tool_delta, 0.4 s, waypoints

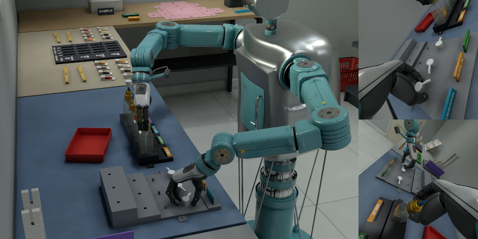R -118 707 1436, 0 100 1, -7 1 -100, 27, tips 14 25 124, 25 67 126, 7 66 125. L 17 814 1152, 0 100 0, 97 0 -23, 30, tips 15 -24 124, 24 -69 125, 6 -69 125. Base. Camera 839, 0 43 90, 100 0 0

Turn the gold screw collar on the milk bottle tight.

R501499501500500580485t505531489i497482495m499486495 L500500500t500500500i500500500m500500500 B500500500
